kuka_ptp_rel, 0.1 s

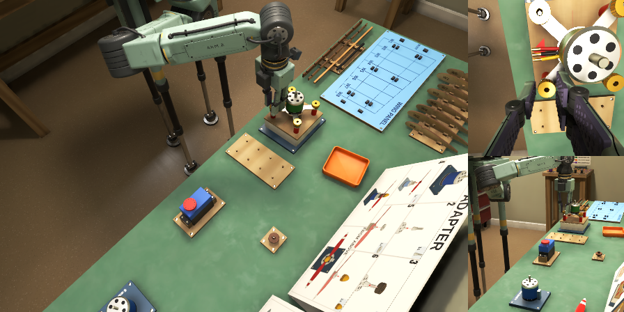R joints 60 110 -71 112 116 -98 140, 639 9 968, 0 0 -100, 99 13 0, 25. Torso joints 590. Camera 1095 -364 1648, -47 24 -85, 56 83 -8

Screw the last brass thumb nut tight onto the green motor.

PTP_REL {A1 -0.59, A2 -1.60, A3 0.86, A4 0.00, A5 -0.99, A6 -1.41, A7 -12.07}
